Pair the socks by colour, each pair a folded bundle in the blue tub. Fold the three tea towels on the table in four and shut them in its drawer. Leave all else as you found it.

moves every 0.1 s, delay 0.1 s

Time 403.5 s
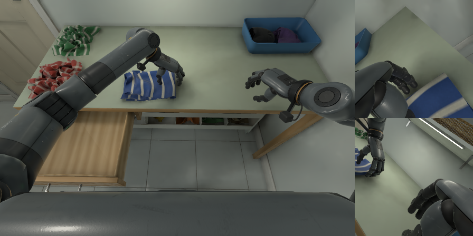C561 R566608336487594532464466587029t517524623i526570625m506570625r485569621e624525239 L491637374495600499400495492064t517493624i527413625m506413625r484413621e423584301 E500560

hold
hold
hold
Lt500496500i499505500m500505500r500505500
hold
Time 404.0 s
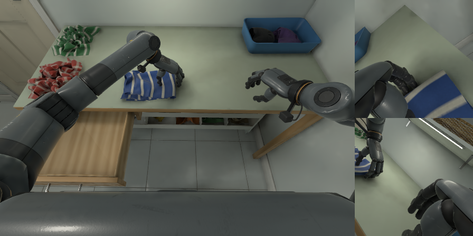C561 R566608336487594532464466587029t517524623i526570625m506570625r485569621e624525239 L491637375496600500400496492064t517493624i527413625m506413624r484413621e423584301 E500560

Lt500496500i499505500r500505500
Lt500496500i500505500m500505500r500505500
L499501500500500501500i500505500m500505500r500505500
Lt500497500i500505500m500505500r500505500
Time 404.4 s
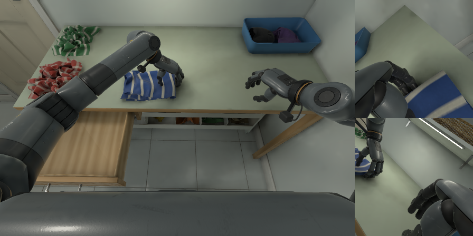C561 R566608336487594532464466587029t517524623i526570625m506570625r485569621e624525239 L491637375496600500400496492054t517488624i527420625m506416625r484420621e423584301 E500560

Lt500496500i500505500m500505500r500505500
Li500505500m500505500r500505500
Lt500496500i500505500m500505500r500505500
Lt500496500i500505500m500505500r500505500
